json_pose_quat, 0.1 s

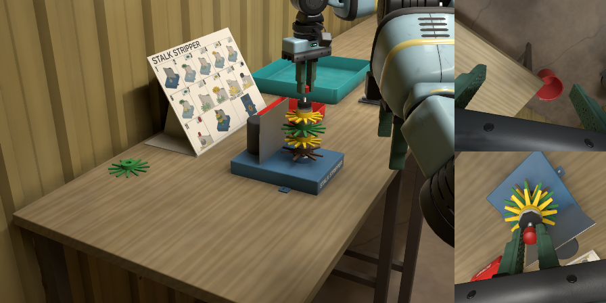R 553 -385 233, 0 0 -100, 78 63 0, 17. L 428 57 287, 0 0 -100, 0 100 0, 110. Base. Camera 581 825 629, 12 -90 -42, -99 -12 -2
{"right": {"position": [0.553, -0.385, 0.233], "rotation": [0.002, -0.433, -0.902, 0.001], "gripper": 0.017}, "left": {"position": [0.428, 0.057, 0.287], "rotation": [0.000, 0.000, 1.000, 0.000], "gripper": 0.110}, "base": [0.000, 0.000, 0.000]}

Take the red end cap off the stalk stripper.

{"right": {"position": [0.552, -0.385, 0.236], "rotation": [0.002, -0.432, -0.902, 0.001], "gripper": 0.000}}
